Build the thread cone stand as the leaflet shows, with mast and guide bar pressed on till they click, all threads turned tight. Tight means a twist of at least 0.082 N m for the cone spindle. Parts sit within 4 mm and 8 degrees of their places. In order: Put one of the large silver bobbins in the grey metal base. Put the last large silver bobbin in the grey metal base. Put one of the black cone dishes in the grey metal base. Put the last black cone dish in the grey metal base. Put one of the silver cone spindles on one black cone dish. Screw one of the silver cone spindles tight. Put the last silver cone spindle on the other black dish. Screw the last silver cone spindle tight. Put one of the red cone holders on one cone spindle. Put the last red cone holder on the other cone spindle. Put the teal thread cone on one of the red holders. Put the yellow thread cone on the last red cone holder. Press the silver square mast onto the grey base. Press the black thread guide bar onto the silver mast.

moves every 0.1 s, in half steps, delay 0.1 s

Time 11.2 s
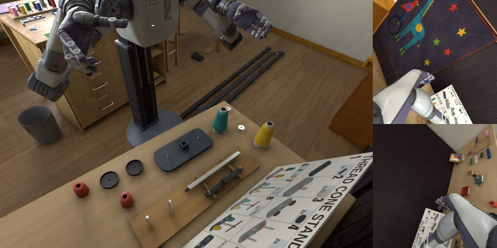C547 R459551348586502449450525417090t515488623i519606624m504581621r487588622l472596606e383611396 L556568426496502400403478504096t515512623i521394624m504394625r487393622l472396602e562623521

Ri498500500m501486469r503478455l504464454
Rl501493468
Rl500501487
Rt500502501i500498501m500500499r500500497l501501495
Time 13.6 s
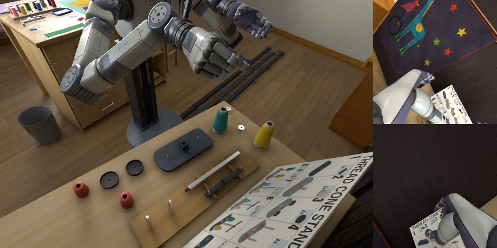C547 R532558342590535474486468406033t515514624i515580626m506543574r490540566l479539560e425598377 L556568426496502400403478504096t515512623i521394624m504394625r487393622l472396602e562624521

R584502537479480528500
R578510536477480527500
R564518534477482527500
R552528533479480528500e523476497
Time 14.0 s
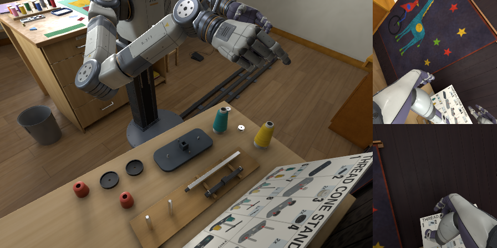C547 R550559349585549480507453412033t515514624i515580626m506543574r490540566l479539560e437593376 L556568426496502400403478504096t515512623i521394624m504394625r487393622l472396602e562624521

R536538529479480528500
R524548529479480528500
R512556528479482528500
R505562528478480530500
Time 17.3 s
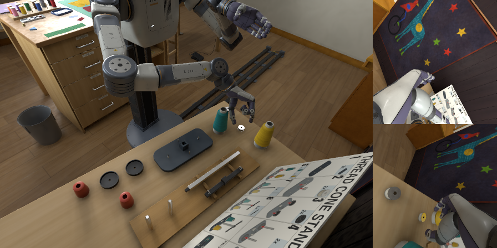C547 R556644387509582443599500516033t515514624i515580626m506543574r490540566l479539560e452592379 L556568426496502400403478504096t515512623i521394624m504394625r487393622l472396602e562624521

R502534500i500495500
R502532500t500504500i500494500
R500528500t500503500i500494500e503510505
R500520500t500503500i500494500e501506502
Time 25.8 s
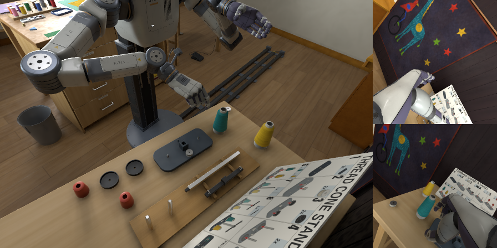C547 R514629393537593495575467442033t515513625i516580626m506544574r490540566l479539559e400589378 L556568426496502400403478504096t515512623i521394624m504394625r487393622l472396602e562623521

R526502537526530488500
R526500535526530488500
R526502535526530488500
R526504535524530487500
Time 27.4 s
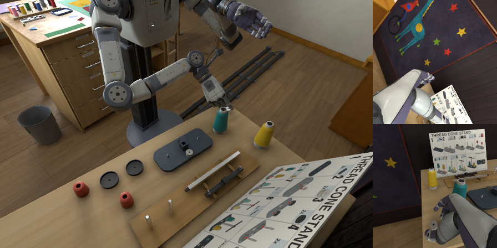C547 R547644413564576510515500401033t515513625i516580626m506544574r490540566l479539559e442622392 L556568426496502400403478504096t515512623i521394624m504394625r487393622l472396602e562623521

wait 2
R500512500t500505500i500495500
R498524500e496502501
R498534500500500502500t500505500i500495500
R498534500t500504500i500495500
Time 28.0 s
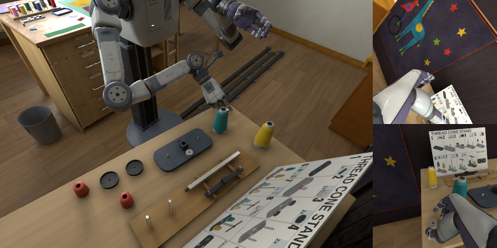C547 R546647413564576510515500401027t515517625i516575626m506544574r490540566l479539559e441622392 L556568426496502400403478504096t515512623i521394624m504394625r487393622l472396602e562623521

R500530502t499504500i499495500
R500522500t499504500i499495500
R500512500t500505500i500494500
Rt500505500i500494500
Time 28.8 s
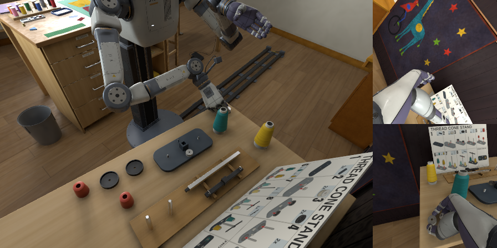C547 R546652413564577510515500401012t516527625i515563626m506544574r490540566l479539559e440624393 L556568426496502400403478504096t515512623i521394624m504394625r487393622l472396602e562623521

Ri501493498
Rt500512497i502486496m500500498r500501498l500500498
Rt501520494i503480492m500500497r500500497
Rt501521493i503479492m500500497r500500497l501500497
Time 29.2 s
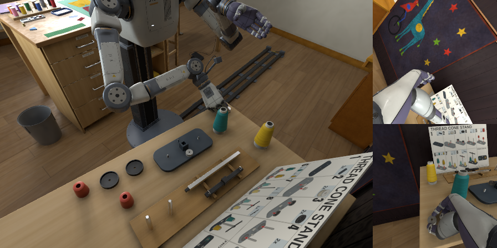C547 R546652413563577510515500401009t516528625i515561626m506544573r490540565l479539558e440624393 L555568426496502400403478504096t515512623i521394624m504394625r487393622l472396602e562623521

Rt501522493i504479492m500500497r500500497
R498492500m500500497r500500497l501501498
R498472500m500500497r500500497l500500498
R480458497500504500500t501519494i502482493m500500497r500500497l500500498e497486487
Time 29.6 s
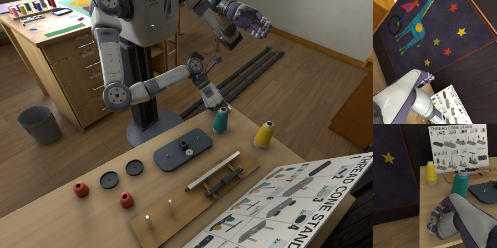C547 R546651413563577510515500401009t515529625i517561626m506544569r490540561l479540555e440624393 L556568426496502400403478504096t515512623i521394624m504394625r487393622l472396602e562623521

R448462495500512500500t502512497i500487496m500500497l500500498e475488486
R414478489500518500500t502510498i500489497m500500497r500501497l500501498e450494488
R393488484500524500500t502513497i501487496m500500497l500501498e430500491
R389498475500526500500t501515496i502485495e422496491
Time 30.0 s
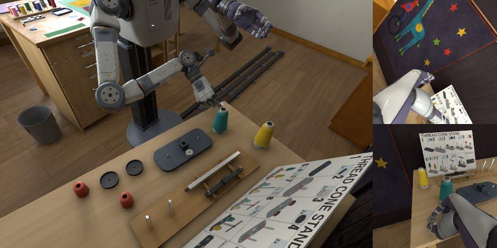C547 R534645411564577504507500400010t516528625i515561626m506544565r490541558l479540553e435622391 L556568426496502400403478504096t515512623i521394624m504394625r487393622l472396602e562623521

R392498461500528500500t502518495i503483494m500501498r500501499l500501499e416488490
R398498446500528500500t502519494i503482493e415478487
R403498433500528500500t502521493i504480492r499501499l500501499e413468487
R409498424500528502500t501519494i503482493r499501499e415458487
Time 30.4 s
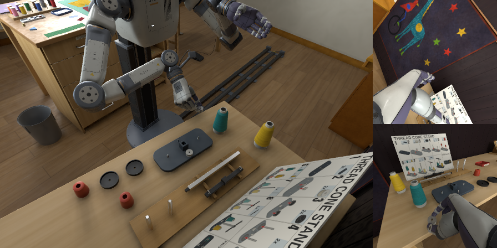C547 R513644403564577492487500401009t516528625i515560626m506545563r490542557l478542551e418620389 L556568426496502400403478504096t515512623i521394624m504394625r487393622l472396602e562623521

R418498416500528502500t501513497i502488496m500500499e418450488
R432498409500526500500t501511498i501490497r500501499e427446488
R450498401500522500500e441448490
R471498402500518500500t501511497r500501500e459456492
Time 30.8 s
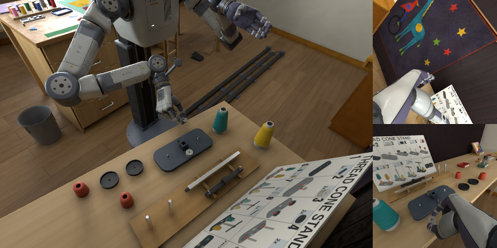C547 R497643385561577481470500405010t516528625i516561626m507545562r490543556l478542551e402610386 L556568426496502400403478504096t515512623i521394624m504394625r487393622l472396602e562624521

R487498412500512500500e477466494
R494498431500508500500
R498498450498506501500
R497498468
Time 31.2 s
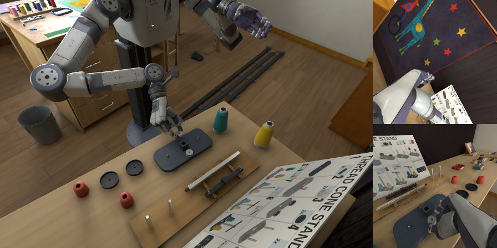C547 R494643368559577476462501408010t516528625i516561626m507545562r490543556l478542551e395603385 L556568426496502400403478504096t515512623i521394624m504394625r487393622l472396602e562623521

R499500485500502500500
hold
hold
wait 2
R500502502502500500500
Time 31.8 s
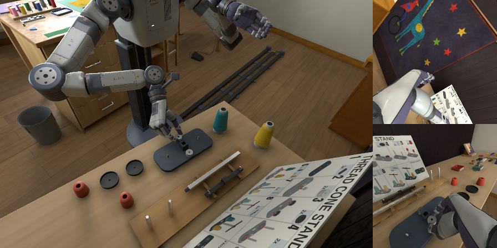C547 R494643365559577475461500408010t516528625i516561626m507545562r490543556l478542551e395602384 L556568426496502400403478504096t515512623i521394624m504394625r487393622l472396602e562623521

R499504504506500499500
R499506504507500498500
R500508502
R500510500
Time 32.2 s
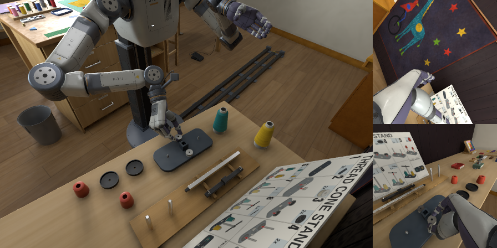C547 R494644366559577477461503408010t516528625i516561626m507545562r490543556l478542551e394602385 L556568426496502400403478504096t515512623i521394624m504394625r487393622l472396602e562623521

R500510500
R500512500
R500512502
R500514502
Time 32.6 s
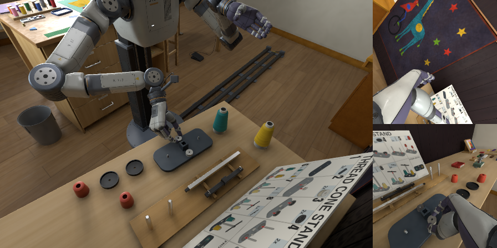C547 R494646366560577477461503408010t516528625i516561626m507545562r490543556l478542551e394603385 L556568426496502400403478504096t515512623i521394624m504394625r487393622l472396602e562623521

R500512500
R500512500
R500508500
hold
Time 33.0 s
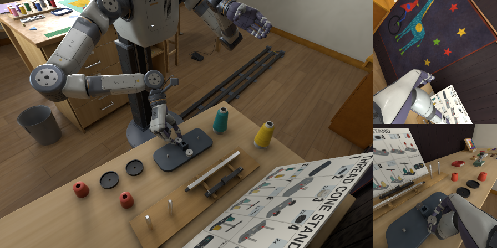C547 R494648366560577477461503408010t516528625i516561626m507545562r490543556l478542551e394604385 L556568426496502400403478504096t515512623i521394624m504394625r487393622l472396602e562623521

R500500500t502514496i501486495
hold
hold
Ri502486496
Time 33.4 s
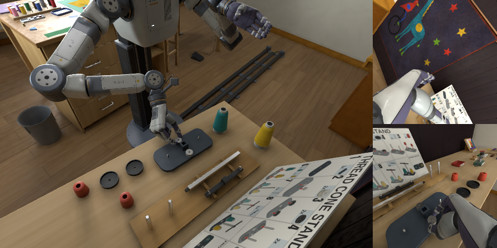C547 R494648366560577477461503408010t517528625i515561626m507545562r490543556l478542551e394604385 L556568426496502400403478504096t515512623i521394624m504394625r487393622l472396602e562623521

hold
hold
R500500500t500508498i501491497
R500498500t500501500i500498500
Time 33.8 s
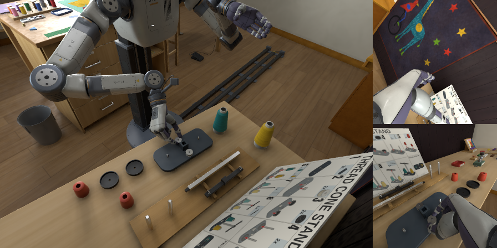C547 R493648366560577477461503408010t517528624i515561626m507545562r490543556l478542551e394604385 L556568426496502400403478504096t515512623i521394624m504394625r487393622l472396602e562623521

Rt500498500i500502500
Rt500497500i499504500
R500498500t500493500i500510499m500500502r500499501l500499501
R500494500t499482500i500520499m500500504r500499502
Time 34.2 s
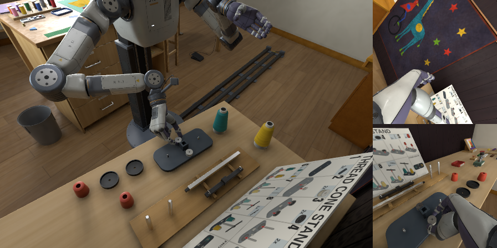C547 R493648366560577478461504408016t517524625i515566626m507545562r490543556l478542551e394603385 L556568426496502400403478504096t515512623i521394624m504394625r487393622l472396602e562623521

R500484500t499472499i500528499m500497506r500498506l501498505
R499472498t499478500i500523500m500498508r500499504l501499503
R488462491498498501500m500499507r500499507l501499505
R474462479498496501500m500501505l500499504
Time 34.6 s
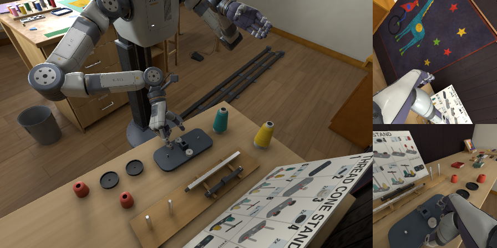C547 R493644366560577477461503408055t515498625i515595626m507542570r490541561l478540555e394602385 L556568426496502400403478504096t515512623i521394624m504394625r487393622l472396602e562623521

R449480463498496501500r500499503l500499504
R427498445498496501500r500500502
R414508438r500500501
R414508438498498500500
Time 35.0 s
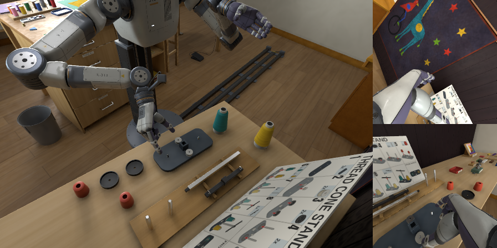C547 R482641358559577478463501407058t515497625i515596626m507543574r490540566l478539559e384591386 L556568426496502400403478504096t515512623i521394624m504394625r487393622l472396602e562623521

R416508438
R422508442
R430508448
R444506459
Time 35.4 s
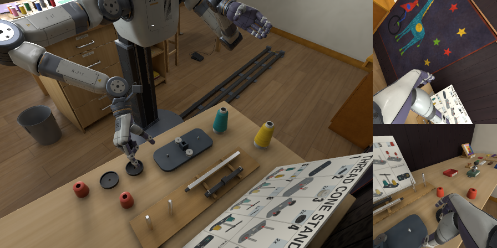C547 R466643346560577477464501407058t515497625i515596626m507543574r490540566l478539559e373573390 L556568426496502400403478504096t515512623i521394624m504394625r487393622l472396602e562623521

R460506472
R472502479498498501500
hold
R495500497500500500500
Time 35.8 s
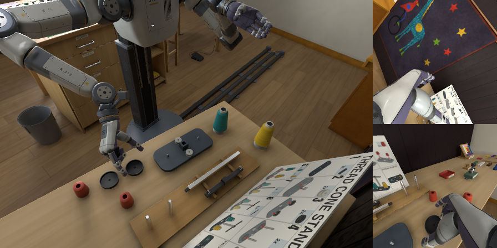C547 R458643340560577477465500406058t515497625i515596626m507543574r490540566l478539559e370565392 L556568426496502400403478504096t515512623i521394624m504394625r487393622l472396602e562623521

hold
R500500500
hold
R500506500t500503500i500496500
R500514500
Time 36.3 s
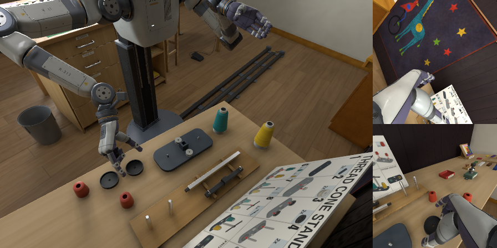C547 R458643340560577477464500407058t515497625i515596626m507543574r490540566l478539559e370565393 L556568426496502400403478504096t515512623i521394624m504394625r487393622l472396602e562623521

R502522500i500497500
R502526500t500502500i500497500
R500528500t500502500i500497500
R500526500t500502500i500497500
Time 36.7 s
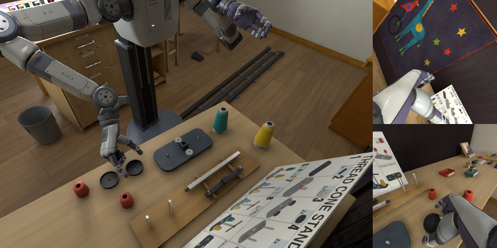C547 R458648340560577478464500407052t515501625i515591626m507543574r490540566l478539559e371567392 L556568426496502400403478504096t515512623i521394624m504394625r487393622l472396602e562623521

R500522500t500502500i500497500
R500516500498500500500i500497500
R500512500t500502500i500497500
Ri500497500
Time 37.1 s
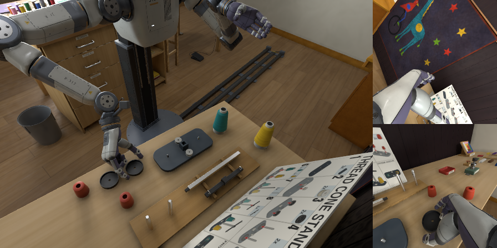C547 R458652340560577477465500407047t515503625i515587626m507543574r490540566l478539559e372570391 L556568426496502400403478504096t515512623i521394624m504394625r487393622l472396602e562623521

Ri500496500
Rt499502500
Ri500496500
R500502500i500496500
Rt499499500i500496500
Rt499497500i500496500
Ri500495500
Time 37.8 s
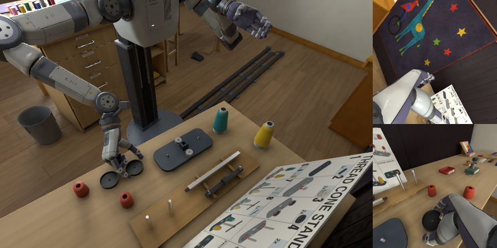C547 R458652340560576477464499407044t516503625i515581626m507543574r490540566l478539559e372571391 L556568426496502400403478504096t515512623i521394624m504394625r487393622l472396602e562623521

hold
Rt499497499i500495499
Ri500495499
Ri500495500
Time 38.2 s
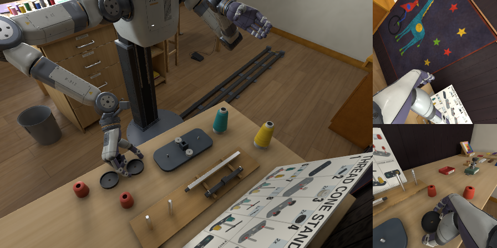C547 R458652340560577477464499407044t516500625i516576625m507543574r490540566l478539559e372571391 L556568426496502400403478504096t515512623i521394624m504394625r487393622l472396602e562623521

hold
Ri499496500
Ri499495500
Ri499495500
Ri500495500
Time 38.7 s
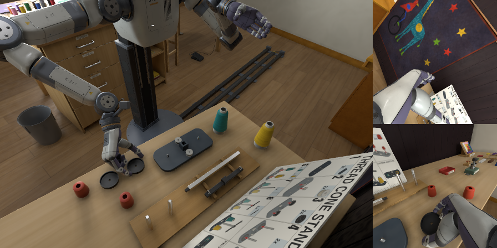C547 R458652340560577477464499407044t516499624i515573626m507543574r490540566l478539559e372571391 L556568426496502400403478504096t515512623i521394624m504394625r487393622l472396602e562623521

Ri500493499
Ri500493499
Ri500494500
Rt500506501i500498500
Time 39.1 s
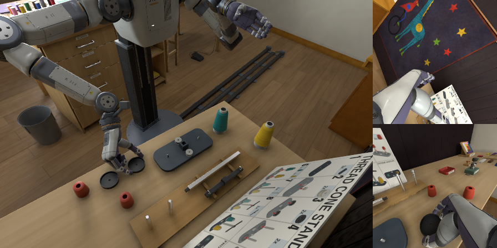C547 R458652340560577477464499407042t515498624i515568625m507543574r490540566l478539559e372571391 L556568426496502400403478504096t515512623i521394624m504394625r487393622l472396602e562623521

Rt500513501i501492498m500500499r500500498l501500499
Rt501520501i502486496m500500497r500500497l501500497
Rt500520500i502483494r500500497
Rt500520500i502482495m500500497r500500497l501500497
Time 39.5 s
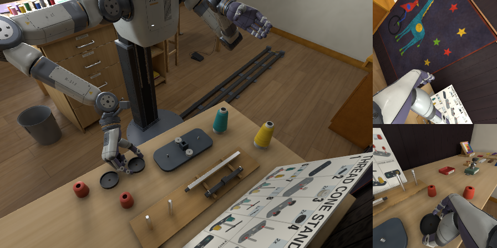C547 R458652340560577477464499407039t516501624i515567626m507544573r490540564l479539558e372571391 L556568426496502400403478504096t515512623i521394624m504394625r487393622l472396602e562623521

Rm500500497r500500497
Rm500500497r500500497l501501498
Rm500500497r500500497l500500498
hold
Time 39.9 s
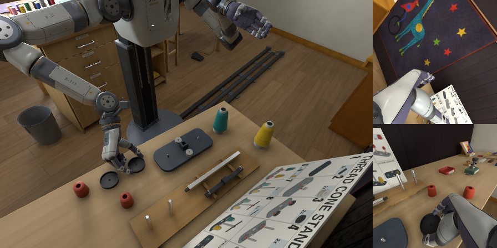C547 R458652340560577477465499407039t515501625i515567626m507544568r490540560l479539554e372571391 L556568426496502400403478504096t515512623i521394624m504394625r487393622l472396602e562623521

R500500498m500500497r500501497l500500498
R500484500
R504464501m500500497l500501499
R525444506500502500500
R550440514500504500500m500501498r499501499l500501499
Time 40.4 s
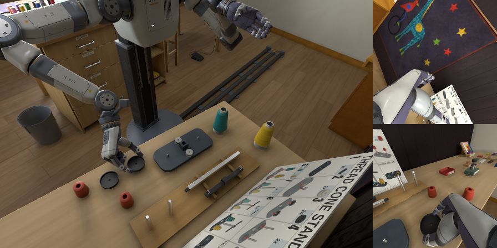C547 R458649340560577477465500407039t515502625i515567626m507544564r490541557l479540552e371569391 L556568426496502400403478504096t515512623i521394624m504394625r487393622l472396602e562623521

R579454522500504500500
R593478525500504500500
R588500526r500502499l500501499
R573512522500502500500e552580480
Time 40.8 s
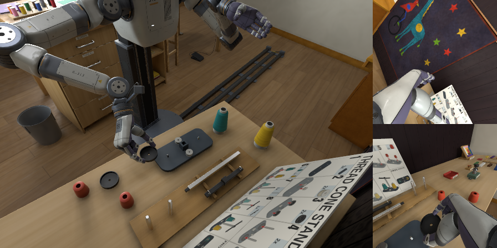C547 R472640344559577475462500407039t515502625i515567626m507545563r490542556l478541551e375578389 L556568426496502400403478504096t515512623i521394624m504394625r487393622l472396602e562623521

R554518515500502500500e545556484
R536516511e531538491
R517512504
R506506501
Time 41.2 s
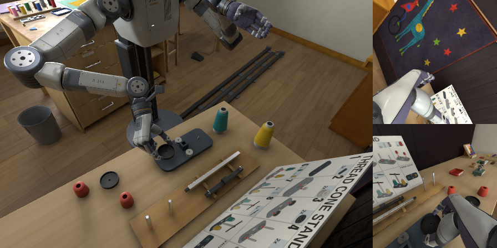C547 R484643347559577475461500408039t515502625i515567626m507545562r490543556l478542550e384591386 L556568426496502400403478504096t515512623i521394624m504394625r487393622l472396602e562623521

hold
hold
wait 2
R498504500498500500500
R497506497
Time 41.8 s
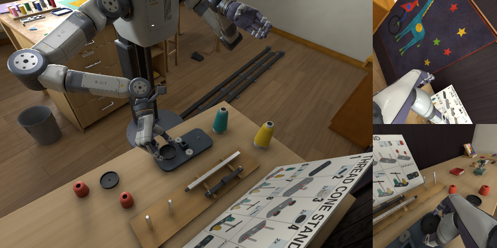C547 R484644347559577475461500408039t515502625i515567626m507545562r490543556l478542550e385592385 L556568426496502400403478504096t515512623i521394624m504394625r487393622l472396602e562623521

R497508497
R498508500
R500510500
R500510500
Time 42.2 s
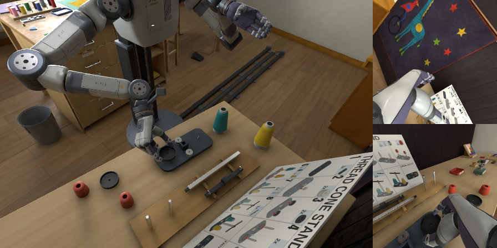C547 R484645347559576474461499408039t515502625i515567626m507545562r490543556l478542550e385592386 L556568426496502400403478504096t515512623i521394624m504394625r487393622l472396602e562623521

R500510500
R500510500
R500512500
R500510500
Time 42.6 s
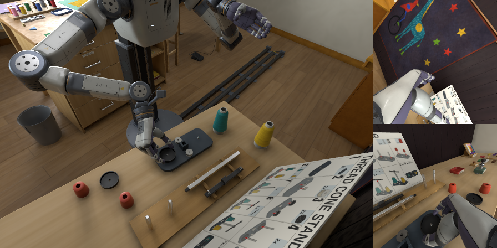C547 R484647347559576474461499408039t515502625i515567626m507545562r490543556l478542550e385593386 L556568426496502400403478504096t515512623i521394624m504394625r487393622l472396602e562623521

R500510500
hold
hold
R500500500
